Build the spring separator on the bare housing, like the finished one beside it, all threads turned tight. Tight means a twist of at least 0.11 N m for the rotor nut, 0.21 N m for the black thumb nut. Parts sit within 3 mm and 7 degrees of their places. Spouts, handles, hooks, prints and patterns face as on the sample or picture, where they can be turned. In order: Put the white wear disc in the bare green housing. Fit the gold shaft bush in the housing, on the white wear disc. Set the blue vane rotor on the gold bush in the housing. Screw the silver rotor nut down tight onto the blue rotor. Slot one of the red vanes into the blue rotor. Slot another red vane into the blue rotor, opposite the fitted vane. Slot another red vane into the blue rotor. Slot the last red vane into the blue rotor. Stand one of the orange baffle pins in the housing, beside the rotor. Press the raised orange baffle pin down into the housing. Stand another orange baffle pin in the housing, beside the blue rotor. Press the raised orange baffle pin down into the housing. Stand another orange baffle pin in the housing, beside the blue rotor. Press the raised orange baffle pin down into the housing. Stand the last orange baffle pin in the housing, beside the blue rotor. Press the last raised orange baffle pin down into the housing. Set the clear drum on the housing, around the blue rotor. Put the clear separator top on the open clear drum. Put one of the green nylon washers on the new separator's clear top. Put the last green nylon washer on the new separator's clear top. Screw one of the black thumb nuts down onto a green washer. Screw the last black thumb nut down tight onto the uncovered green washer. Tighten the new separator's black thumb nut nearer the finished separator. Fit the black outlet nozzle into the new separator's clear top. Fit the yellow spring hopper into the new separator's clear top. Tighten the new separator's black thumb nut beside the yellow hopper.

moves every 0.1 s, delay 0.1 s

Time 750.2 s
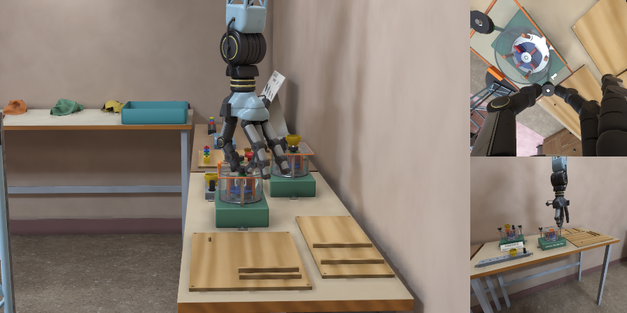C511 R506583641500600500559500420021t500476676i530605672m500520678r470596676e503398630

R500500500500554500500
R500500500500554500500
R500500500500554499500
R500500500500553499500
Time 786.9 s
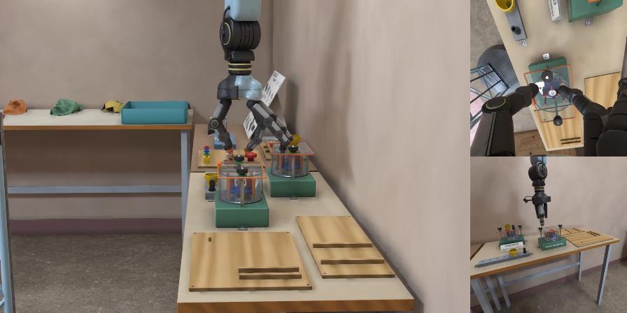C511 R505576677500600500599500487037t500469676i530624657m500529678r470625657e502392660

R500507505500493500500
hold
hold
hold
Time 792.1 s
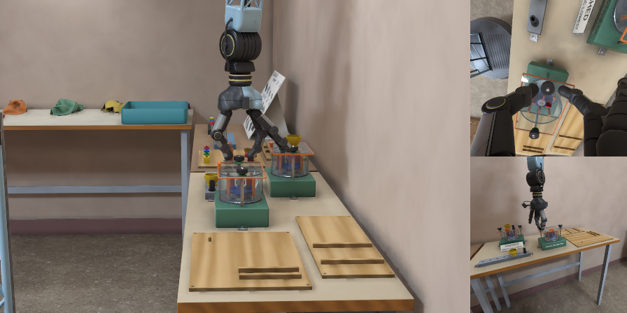C511 R505582679500600501597500524037t500469676i530624657m500529678r470625657e504398663

hold
hold
R499500500500501500500t500501500m500499500
R499501500t500504500m500496500
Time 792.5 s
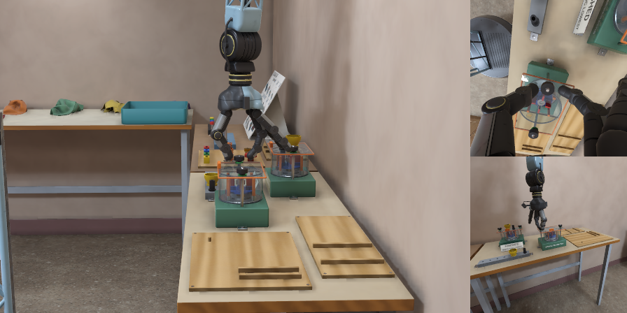C511 R505582679500600500597500524037t500469676i530624657m500529678r470624657e503398665

R499501500t500504500
R499501500500501500500t500504500m500496500e502502492
Rt500504500m500496500e502502492
R500501500500502500500t500504500m500496500
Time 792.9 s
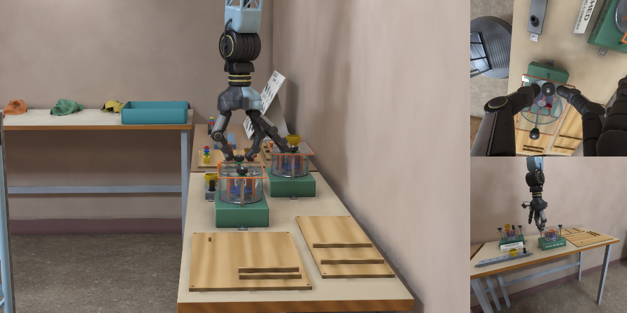C511 R505583679500600500597500523028t500473676i530624657m500524678r470624657e504398663

R500501501500503500500t500504500m500496500
R500501501500505500500t500499500m500496500
R500500500500510500500t500503499m500495498
R500500499500517500500t500512496i500495505m500482493r500495505
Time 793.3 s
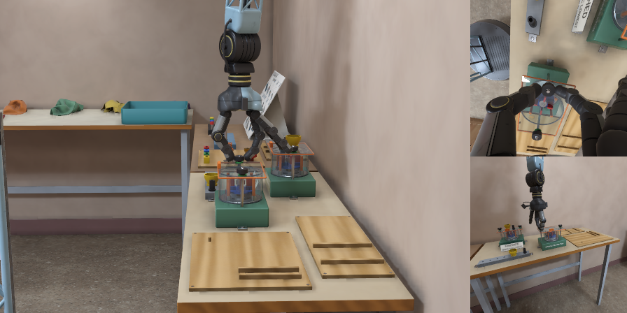C511 R505583679500600500599500515023t500474676i530624657m500521678r470624657e504399662

R499500499500526500500t500521492i500493506m500471487r500493506
R499500499500530500500t500523490i500493506m500467484r500493506
R500500499501521500500t500523491i500492506m500467484r500492506e503506474
R500500500i500492506m500466484r500492506
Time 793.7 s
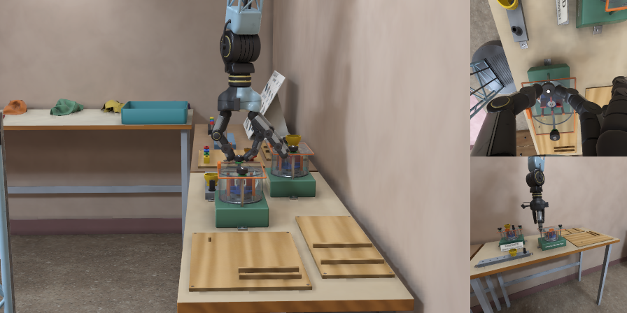C511 R505583679500600500598500481020t500477675i530616664m500520677r470617664e505400653

Ri500492506r500492506
Ri500492505r500492505
R500500500500504500500i500493505r500492505
R499500500500519500500
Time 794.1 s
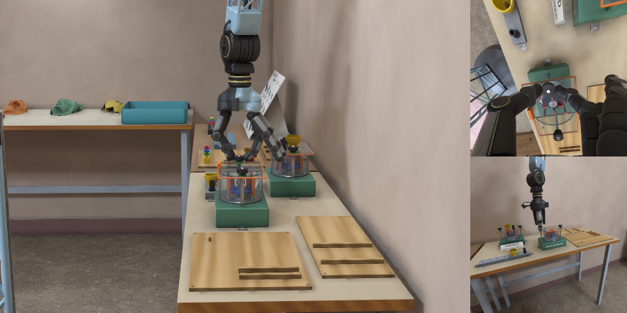C511 R505583679500600501598500479020t500477675i530607671m500520677r470606671e506401651

R499500500499532500500i500496502r500494503
R500500500500526500500i500502499e502508475
R500500500i500502498r500496502
Ri500499500r500496502
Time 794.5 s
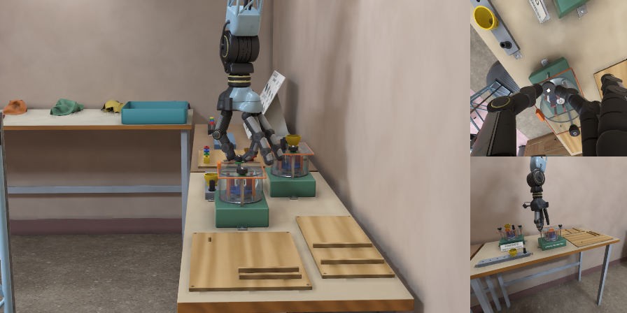C511 R504583678500600500587500450020t500477675i530606671m500520677r470600674e506403643

hold
Rt500517493m500474488
Rt500506498i500501500m500491497r500501499
R501499503500500500500t500499500i500502499m500500501r500502499
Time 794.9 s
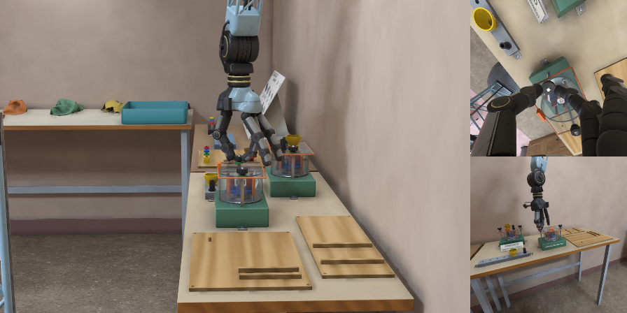C511 R504583678500600500586500450021t500476675i530604672m500520678r470597675e506403643

R501498503m500501500
hold
Rt500499500
Rt500497500m500501499
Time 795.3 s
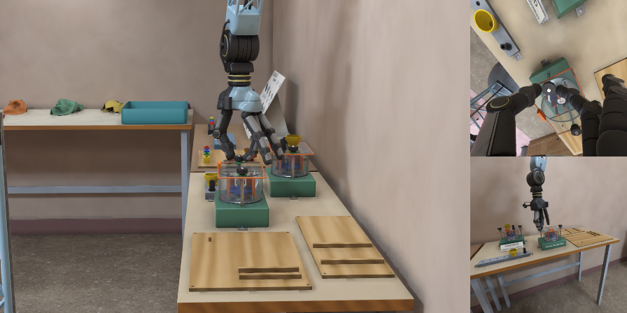C511 R505583679500600500586500450026t500474676i530605672m500524678r470600674e506403643

Rt500494500i500507496m500505499r500508495
Rt500494500i500513491m500506500r500516490
Rt500497500i500512491m500504500r500516490
R500498500t500502500i500512490m500499500r500518487
R500489500m500497499r500511491
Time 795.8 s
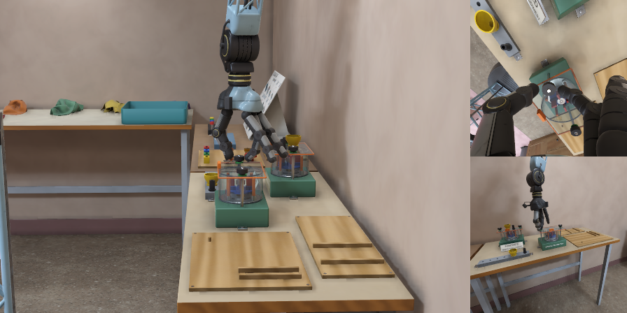C511 R505583679500600500587500450036t500469676i530615665m500529678r470615665e506402644

R498479503t500511497i500505495m500484495r500502498
R490478516500497499500t500502500i500504497m500499500r500503498
R479485531499494498500t500503499i500502498m500498500r500502498e498492516
R474501542498493498500t500511497i500501499m500486496r500497503e503511523
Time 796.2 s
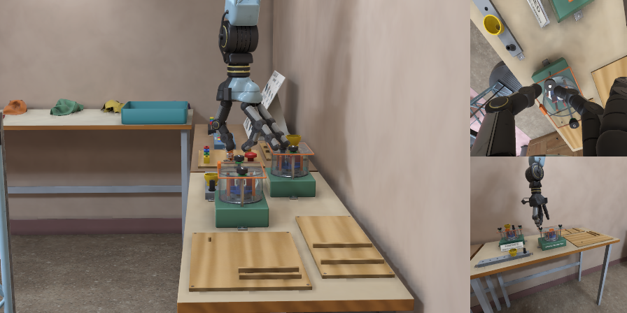C511 R502575683501600500588499452023t500475675i530621660m500521676r470623659e504396647

R471515547499493498500t500501500i500503497m500499500r500501499
R472528545499493498500t500496502i500505496m500506503
R475534541499492498500i500505496
R480541532500493498500e507550525
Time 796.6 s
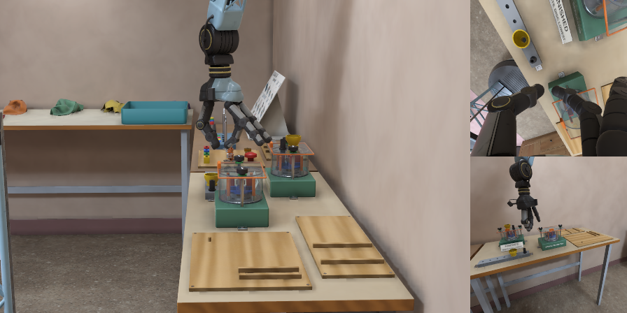C511 R491582702504600498592496461021t500477675i530623659m500521677r470623658e507410661

R486544522500494498500r500501499e505552518
R493539510500495498500i500501499e503545510
R497529504
R499514501
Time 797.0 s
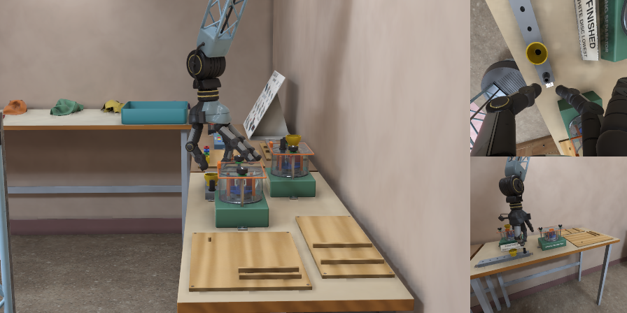C511 R486599709507600497595493469026t500474676i530623658m500524678r470624657e508427667

hold
R501500499
hold
R500501500500499500500
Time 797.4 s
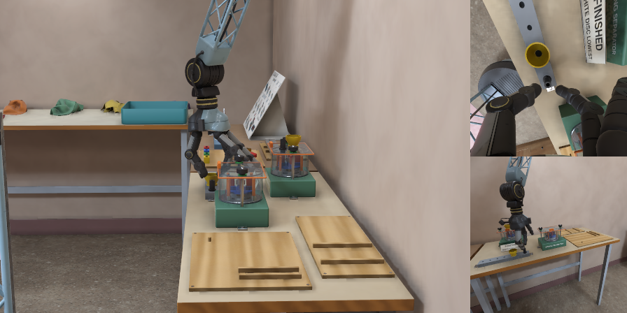C511 R486602710507600498595493469027t500474676i530623658m500524678r470625657e509429667

R500508500
R500516500
R500518500
R500513500
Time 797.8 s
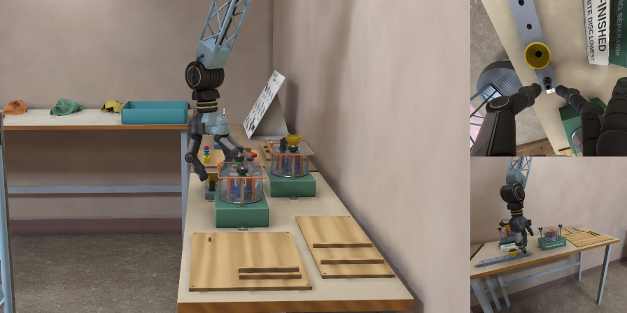C511 R486606710507600498595493470027t500474676i530623658m500524678r470625657e508433668

R501507500
hold
hold
hold
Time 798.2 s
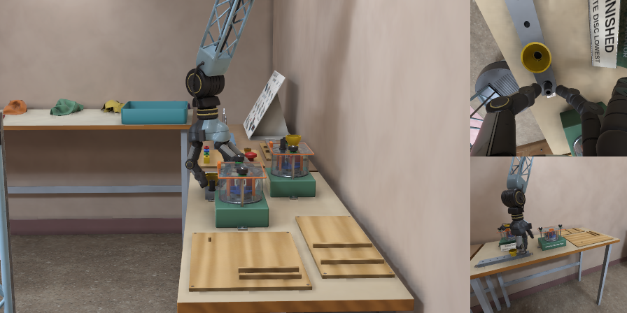C511 R486609710507600498595493470027t500474676i530623658m500524678r470625657e508435668

Rt500504500m500496500
Rt500505500m500494500
Rt500505500
Rt500505500m500494500
Rt500505500m500494500
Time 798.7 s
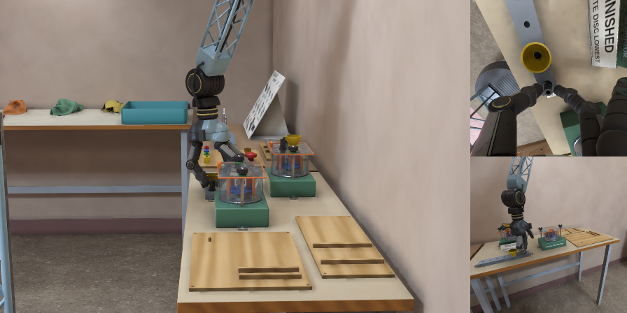C511 R486609710507600498595493470017t500479676i530623658m500519678r470625657e508435668

Rt500505500m500494500
Rt500503499m500494498r500500501
Rt500511495i500498501m500483492r500496504
Rt500518491i500495504m500472485r500493506
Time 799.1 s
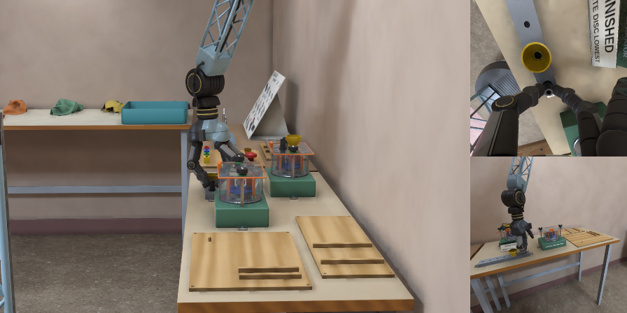C511 R486608710507600498595493470011t500481676i530623659m500515679r470625657e508435668

Rt500520490i500492506m500470483r500493506
R499496500t500520491i500494505m500469484r500492506
R499488500i500496503r500492506
R500476499i500498501r500492506e501478493
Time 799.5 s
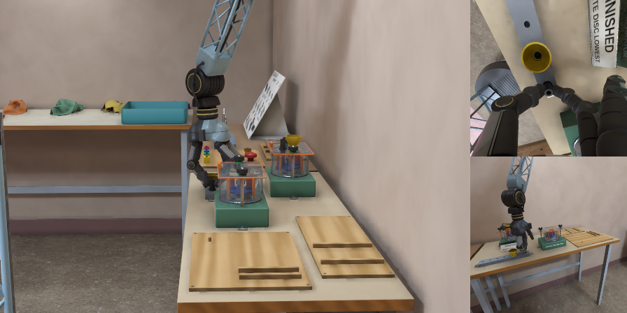C511 R486607710507600498595493470008t500483675i530611668m500514678r470616664e508433668

R501464497i500498501r500492505
R502452492i500498501r500492505
R504443486i500495503r500492505
R506441476i500494503r500492504e492437478
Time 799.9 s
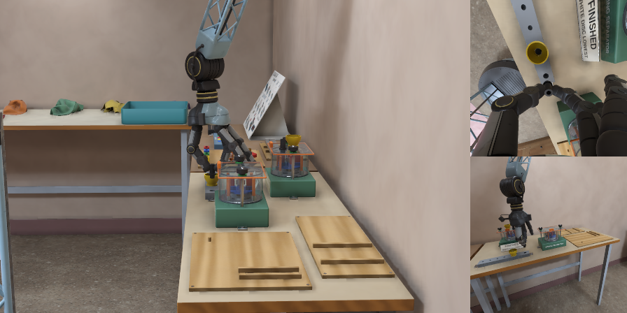C511 R486591708507600498595492470008t500483675i530608670m500514678r470606671e508415664

R509447463
R512460450i500496502r500496502
R515473442i500495503r500496502
R516486438e493476452
